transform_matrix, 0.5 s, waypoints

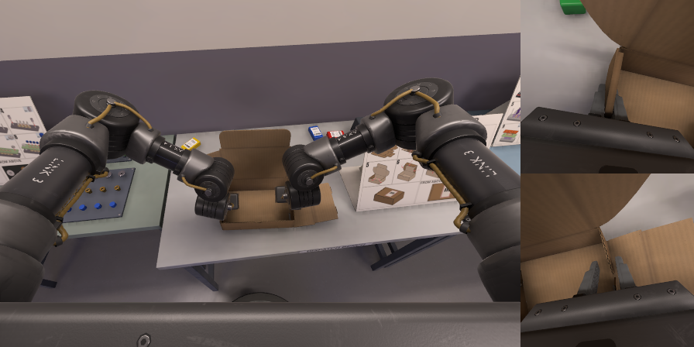R 486 -99 52, 48 1 -88, 3 -100 0, 30. L 478 123 28, 51 3 -86, 5 -100 -1, 9. Base. Head 0 54. Camera 119 0 688, 58 0 -81, 0 -100 0
right matrix: 0.878 0.033 0.478 0.486 0.030 -0.999 0.014 -0.099 0.479 0.002 -0.878 0.052; gripper: 0.030
left matrix: 0.859 0.046 0.510 0.478 0.036 -0.999 0.029 0.123 0.510 -0.006 -0.860 0.028; gripper: 0.009
base: 0.000 0.000 0.000
head: 0.000 0.951

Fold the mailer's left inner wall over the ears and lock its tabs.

right matrix: 0.878 0.032 0.478 0.474 0.029 -0.999 0.014 -0.099 0.478 0.002 -0.878 0.076
left matrix: 0.823 0.056 0.566 0.480 0.041 -0.998 0.040 0.124 0.567 -0.009 -0.824 0.024; gripper: 0.008
